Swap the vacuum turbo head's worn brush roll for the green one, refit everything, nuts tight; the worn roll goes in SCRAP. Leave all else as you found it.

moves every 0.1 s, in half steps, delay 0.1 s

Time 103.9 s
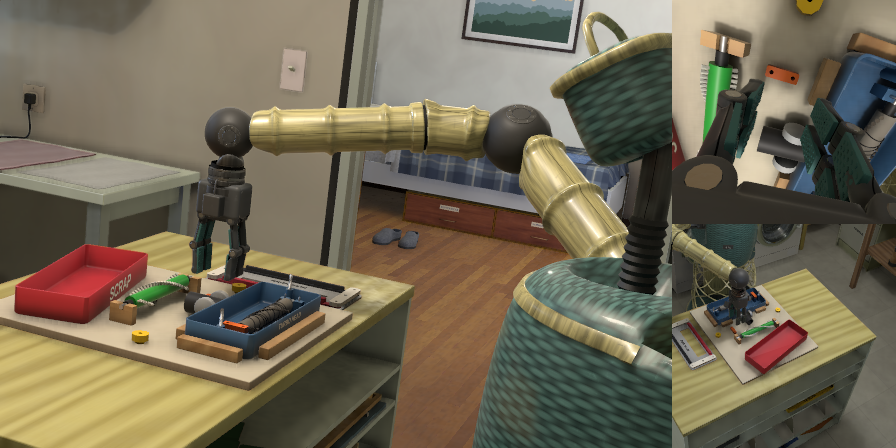C513 R465622686500600500593500463050e584554684

R528488408e519470490
R528496408e514476491
R528498408e513476488
R528500406e509476488
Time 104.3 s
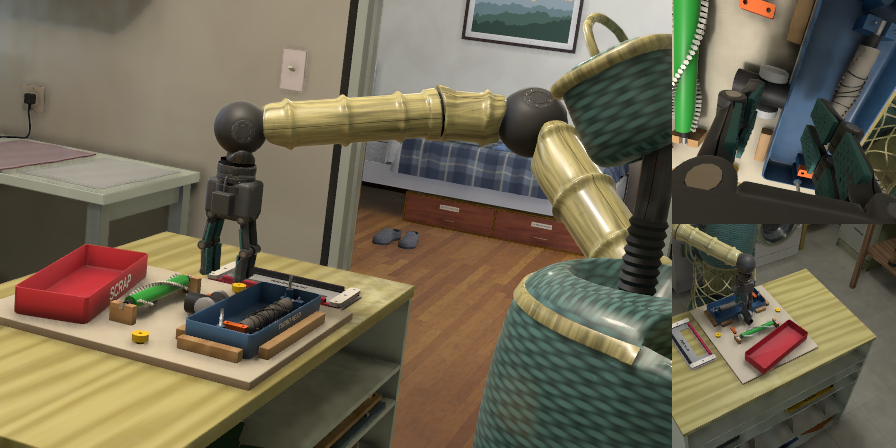C513 R471619667500600501593501463050e589547681

R528500406e505476485
R527500410e503476484
R522498427498502500500
R516500446
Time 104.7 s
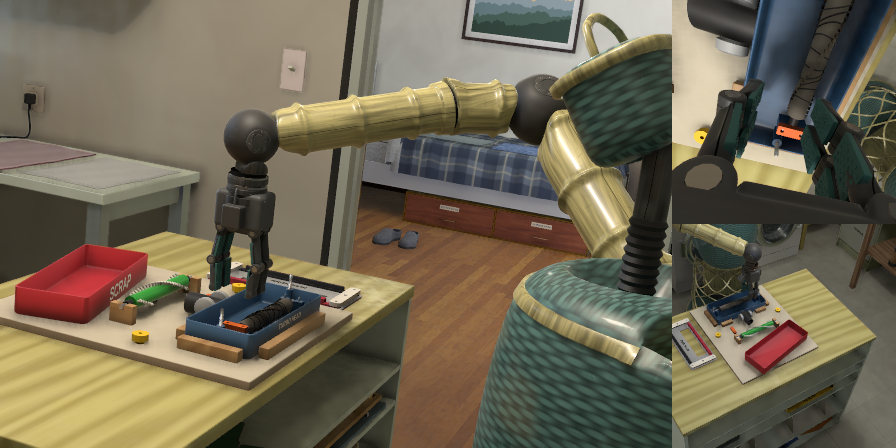C513 R477619647500600501593501463050e590541678

R508502471
hold
hold
hold
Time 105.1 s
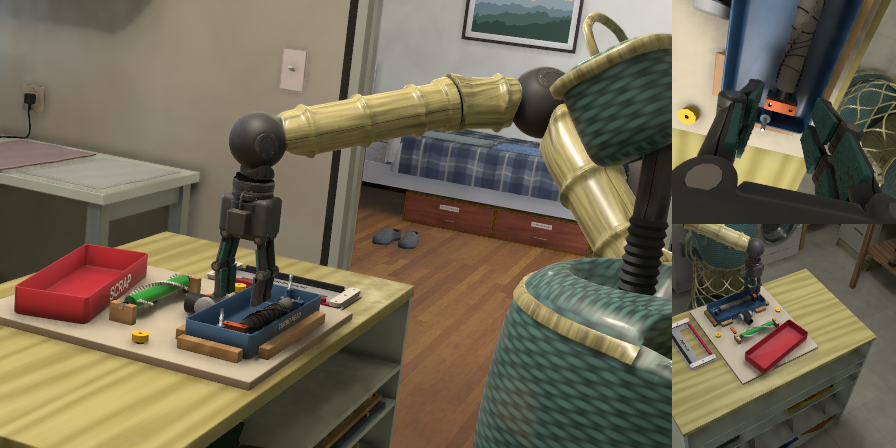C513 R479619639500600501593501462050e590538676

hold
hold
R500518500
R498538500
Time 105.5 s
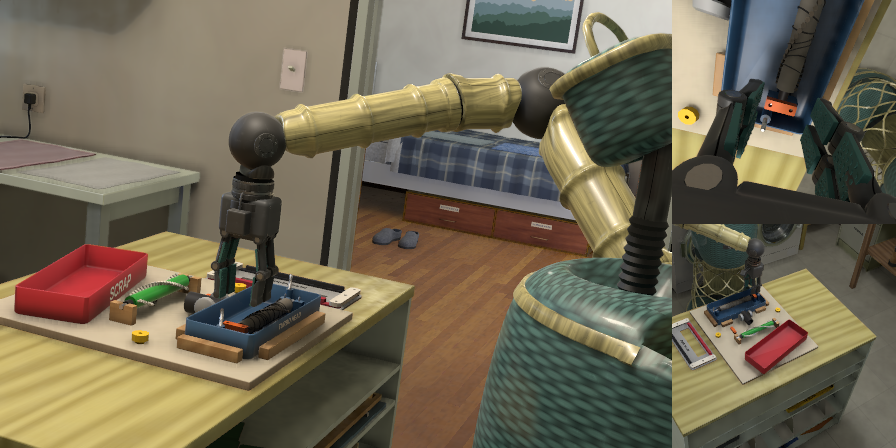C513 R479619639500600500593500462050e590538676

R498546500498498498500e488522510
R498544500e487522512
R500536500e492516509
R500524498e495508505
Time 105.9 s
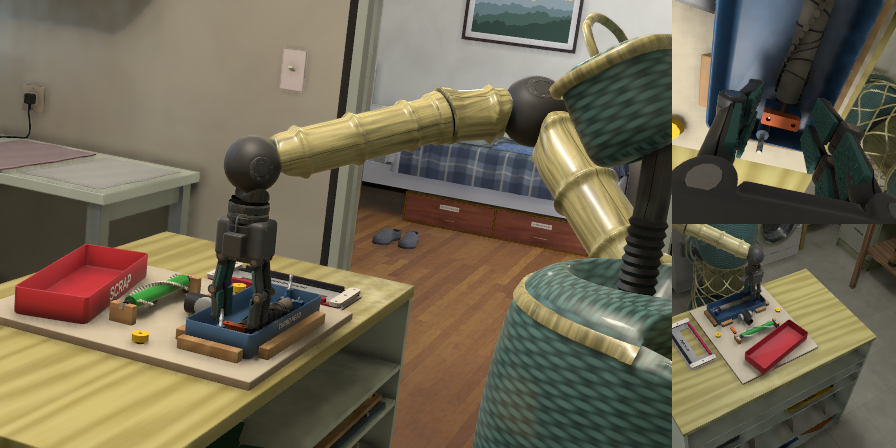C513 R479629640501600499593499463050e588542678

R500512498
hold
hold
hold
R500500500500500500460
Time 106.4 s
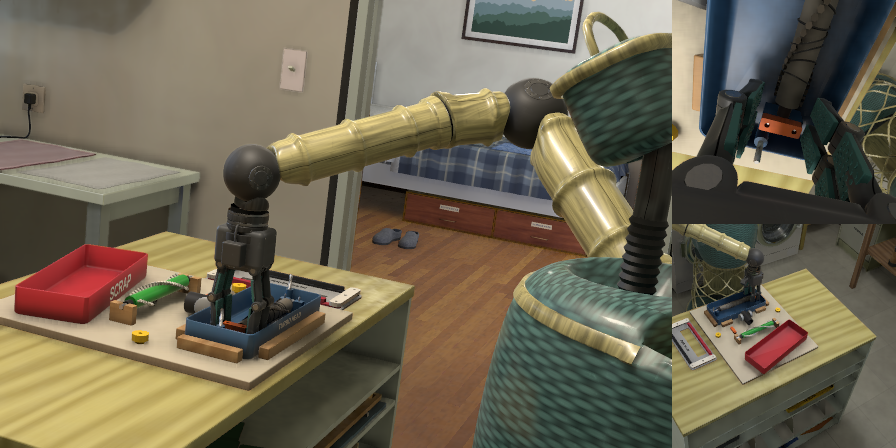C513 R479631639501600500593499463050e587543679

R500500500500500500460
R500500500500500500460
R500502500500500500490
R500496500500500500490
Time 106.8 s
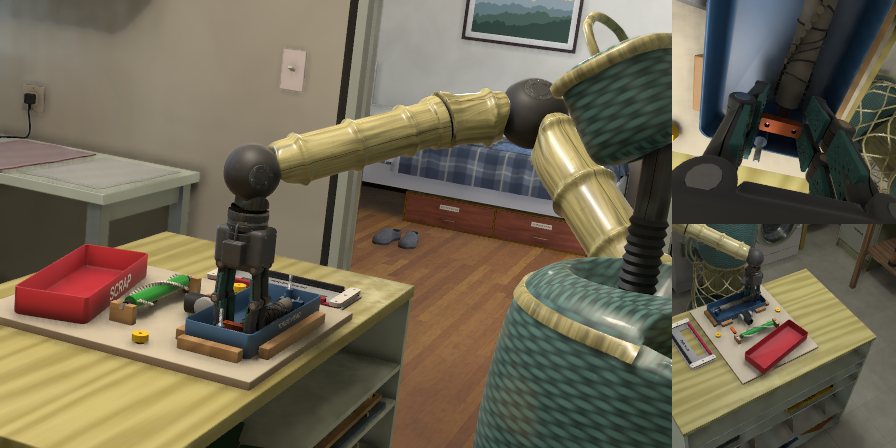C513 R479631639501600499593499463039e587543679

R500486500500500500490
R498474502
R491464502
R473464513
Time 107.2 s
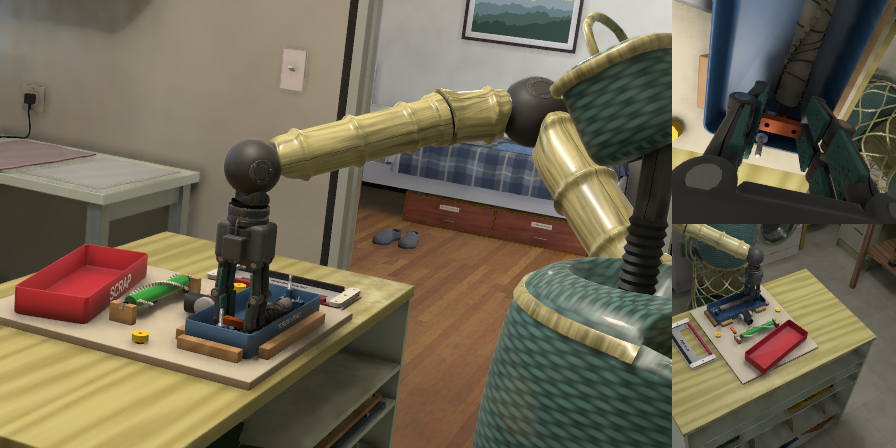C513 R479628640501600499593499463039e588542678

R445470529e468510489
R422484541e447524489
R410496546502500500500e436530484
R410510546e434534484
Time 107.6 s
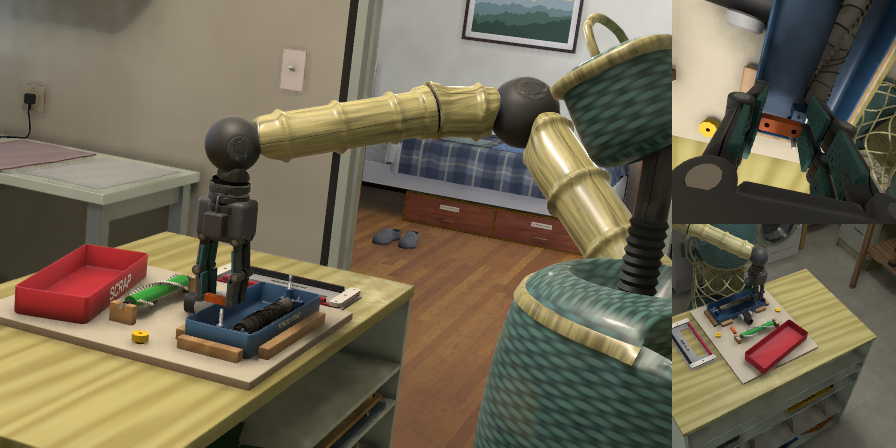C513 R468622646501600499593499463039e581544676

R415528545e432540486
R433548537502500502500e444542492
R463564521e467536501
R486560507e486528507
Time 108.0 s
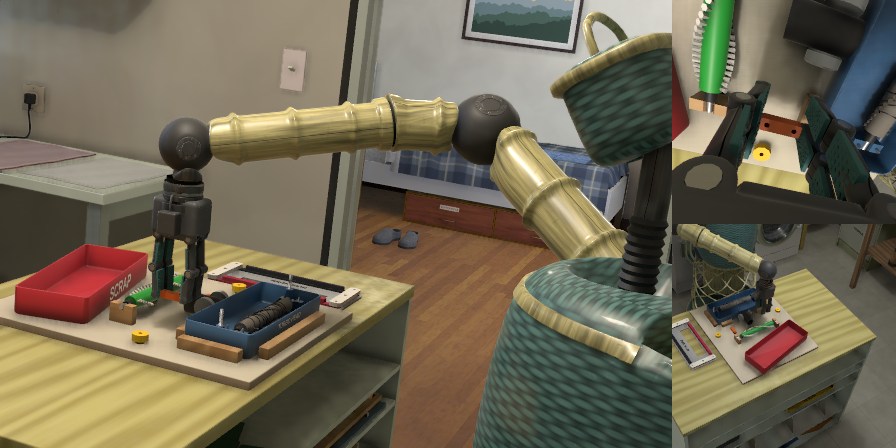C513 R450627655501600499593498463039e567553673

R498546502
R500532500
R500522498
R500512498
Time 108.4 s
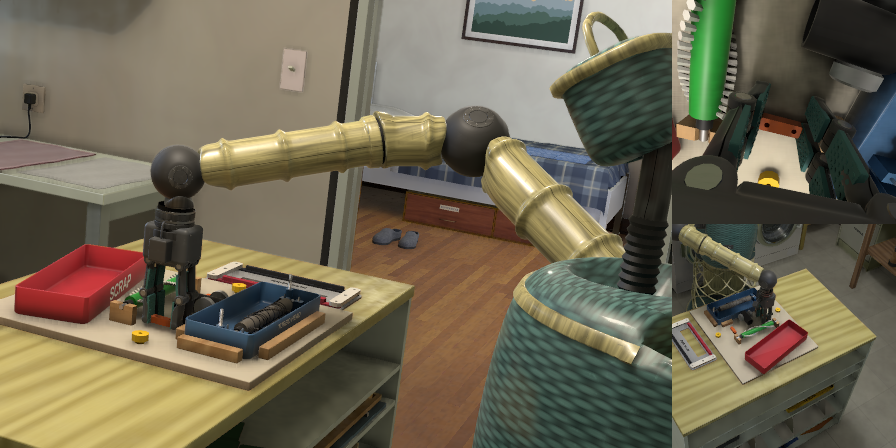C513 R449638656500600500593500463039e564557674

hold
hold
R500506498500498500510
R500506498500498500508
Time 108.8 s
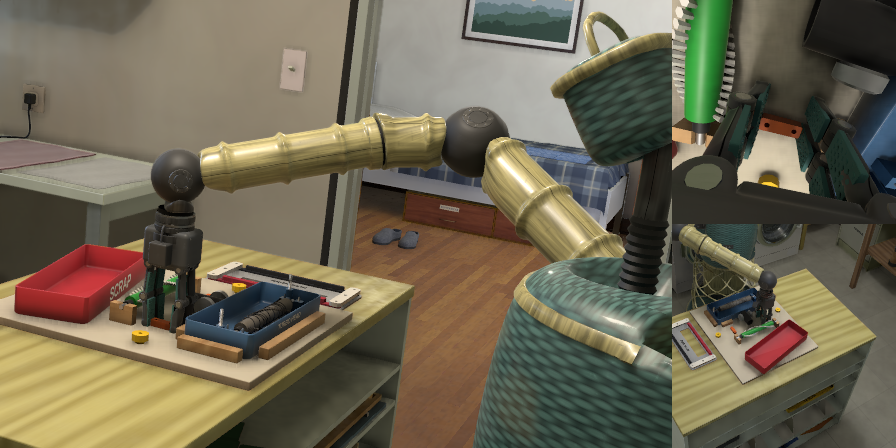C513 R449638656500600500593500463039e564557674

hold
hold
R500496498
R500482500
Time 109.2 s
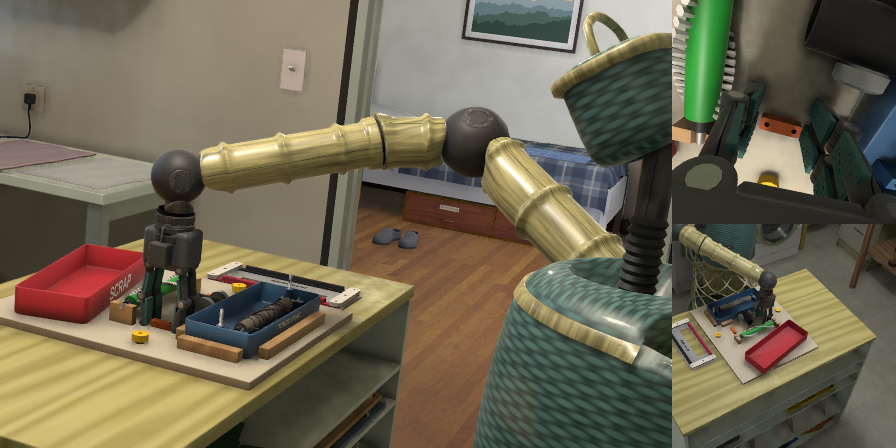C513 R449639656500600500593500464047e564557674

R500458500
R502434498e509480494
R524432501500502500500
R560448509
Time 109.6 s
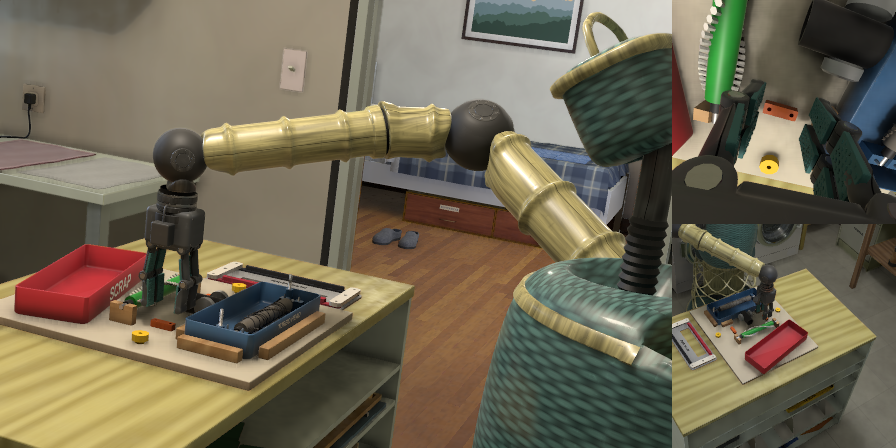C513 R449628656500600500593500464047e566554673

R589464515
R601480515e592474538
R603494516e596484539
R603500516498502498500e595488534
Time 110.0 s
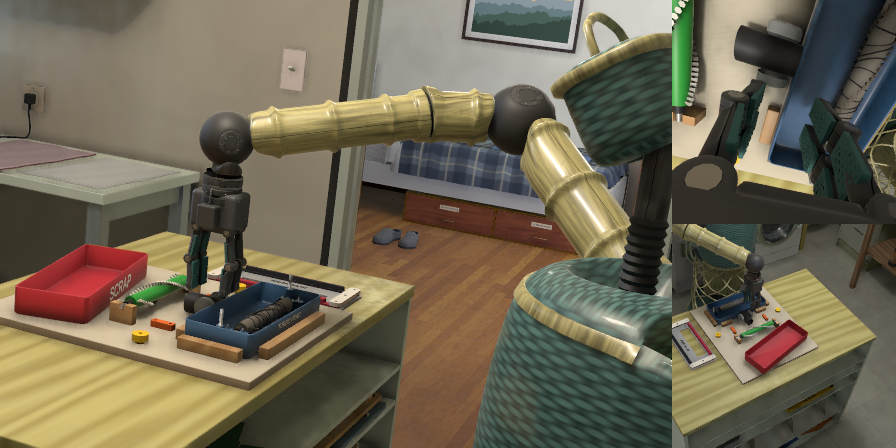C513 R468622659499600501593501463047e582546679

R596500512e586490528
R576500510
R544502505
R518502502
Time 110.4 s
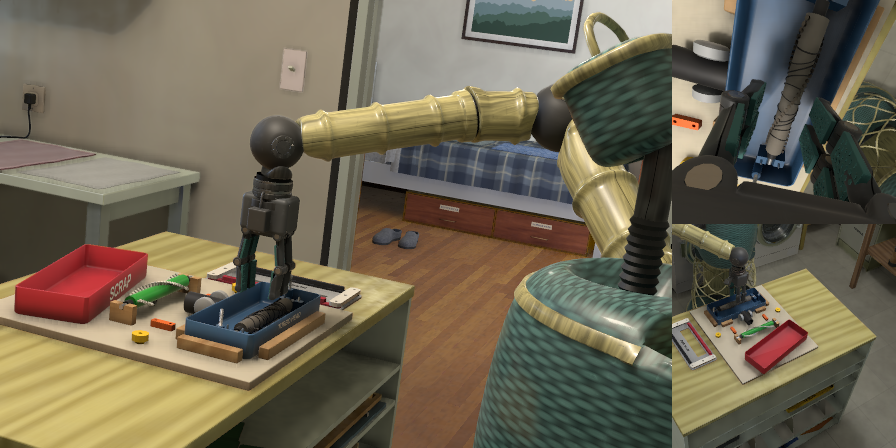C513 R487622661499600500593501462047e601544685

hold
hold
hold
hold
R498518500500500500493
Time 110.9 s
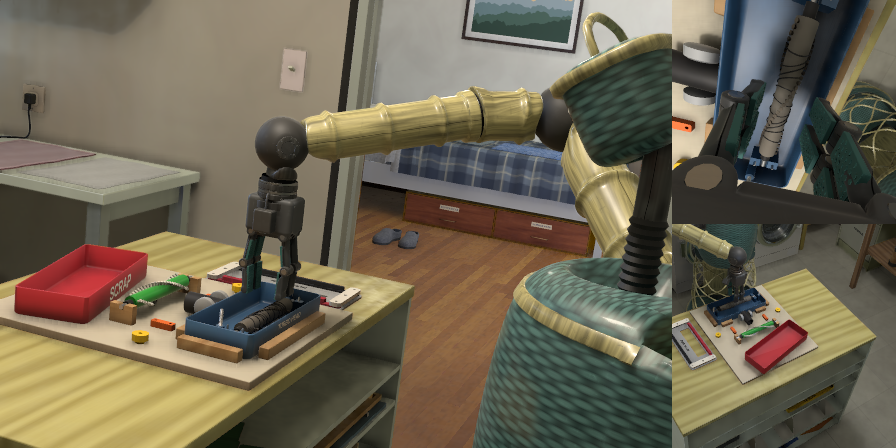C513 R488622661500600500593500462047e603544685

R498538500
R500548502
R500544502e492522510
R500534500
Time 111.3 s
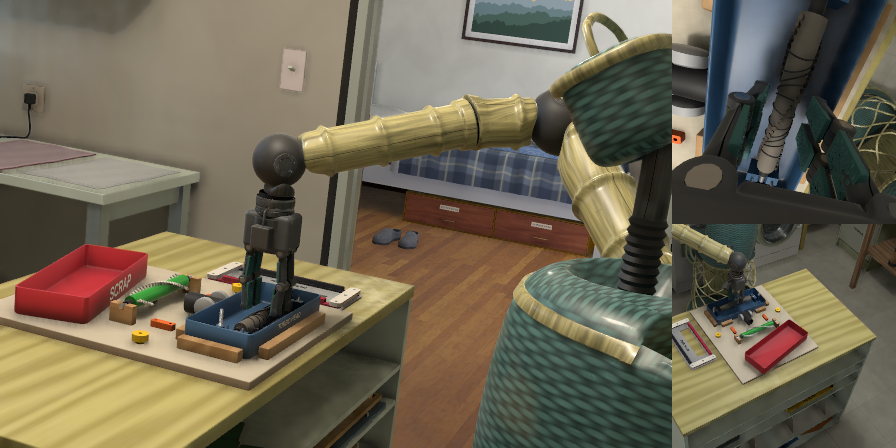C513 R488630661500600500593500462040e602546686

R500526500
R500512498
hold
hold
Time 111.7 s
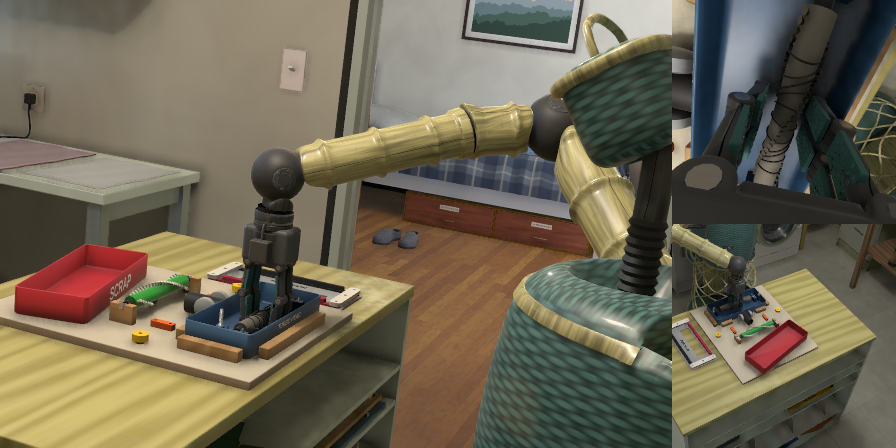C513 R488634661500600500593500462040e601549687

hold
R500500500500500500460
hold
hold
hold
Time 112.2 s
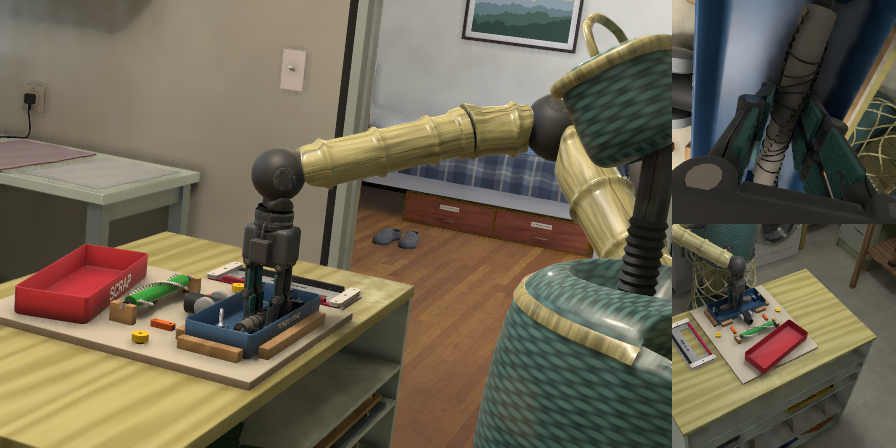C513 R488634661500600500593500462025e601548687

R500498500
R500488500
R498476500
R498462498
